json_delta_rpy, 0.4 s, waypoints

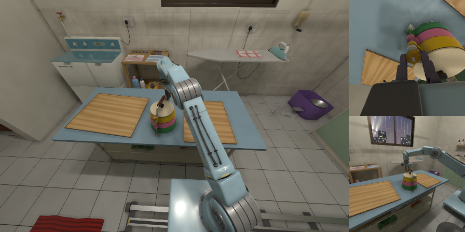R 676 269 182, 0 0 -100, -79 -61 0, 26. Base. Camera 19 188 674, 67 3 -74, 4 -100 0

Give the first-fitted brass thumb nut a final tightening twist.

{"arm": {"position": {"x": 1.2, "y": -3.5, "z": 0.0}, "rotation": {"roll": -0.4, "pitch": -0.2, "yaw": -14.4}, "grip": 0.23}, "base": {"forward": 0.0, "left": -0.1, "turn_left": 0.0}}
